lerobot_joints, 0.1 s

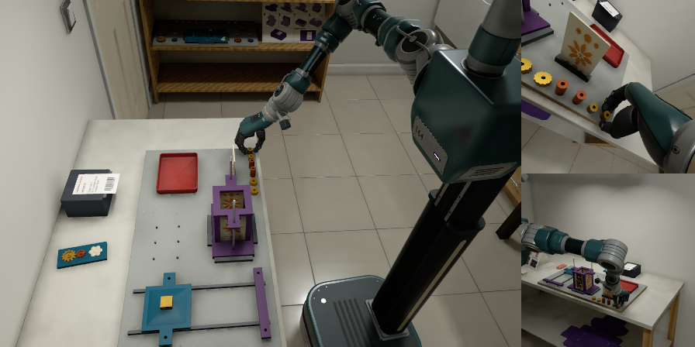R joints 48 87 -96 109 10 -25 86, 398 -400 36, 1 2 -100, 99 -10 1, 19, tips 14 29 125, 24 63 125, 7 64 125, -10 43 56, -22 41 51. Torso joints 784. Base. Camera 609 552 916, -18 -68 -71, -98 20 6
{"j1.pos": 48.1, "j2.pos": 87.1, "j3.pos": -96.3, "j4.pos": 109.1, "j5.pos": 9.8, "j6.pos": -25.3, "j7.pos": 86.4, "grip.pos": 20, "thumb_x.pos": 14.4, "thumb_y.pos": 29.1, "thumb_z.pos": 124.6, "index_x.pos": 23.6, "index_y.pos": 63.1, "index_z.pos": 125.4, "middle_x.pos": 6.7, "middle_y.pos": 63.9, "middle_z.pos": 125.3, "ring_x.pos": -10.0, "ring_y.pos": 42.7, "ring_z.pos": 56.3, "little_x.pos": -22.1, "little_y.pos": 41.2, "little_z.pos": 51.3, "t1.pos": 784.2, "forward.pos": 0.0, "left.pos": 0.0, "turn_left.pos": 0.0}

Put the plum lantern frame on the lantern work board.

{"j1.pos": 48.1, "j2.pos": 87.1, "j3.pos": -96.3, "j4.pos": 109.1, "j5.pos": 9.8, "j6.pos": -25.3, "j7.pos": 86.4, "grip.pos": 22, "thumb_x.pos": 14.5, "thumb_y.pos": 28.2, "thumb_z.pos": 124.5, "index_x.pos": 23.6, "index_y.pos": 64.9, "index_z.pos": 125.4, "middle_x.pos": 6.7, "middle_y.pos": 64.8, "middle_z.pos": 125.3, "ring_x.pos": -10.0, "ring_y.pos": 41.3, "ring_z.pos": 61.3, "little_x.pos": -21.1, "little_y.pos": 39.7, "little_z.pos": 55.8, "t1.pos": 784.2, "forward.pos": 0.0, "left.pos": 0.0, "turn_left.pos": 0.0}
